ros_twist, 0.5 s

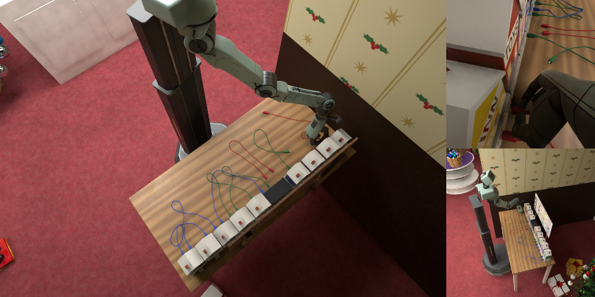R 646 255 26, 50 17 -85, -37 -84 -39, 0, tips 22 41 129, 25 68 131, 8 54 76, -13 52 67. Base. Camera 636 -549 1485, -26 28 -92, 80 60 -4

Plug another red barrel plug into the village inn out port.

twist: {linear: {x: 0.002, y: -0.001, z: 0.001}, angular: {x: 0.00, y: 0.00, z: 0.00}}
gripper: {position: 0.000}
thumb: {thumb_x: 0.003, thumb_y: 0.017, thumb_z: -0.009}
index: {index_x: 0.003, index_y: -0.014, index_z: -0.010}
middle: {middle_x: 0.000, middle_y: 0.000, middle_z: 0.000}
ring: {ring_x: 0.000, ring_y: 0.000, ring_z: 0.000}
cmd_vel: {linear: {x: -0.001, y: 0.000}, angular: {z: 0.002}}
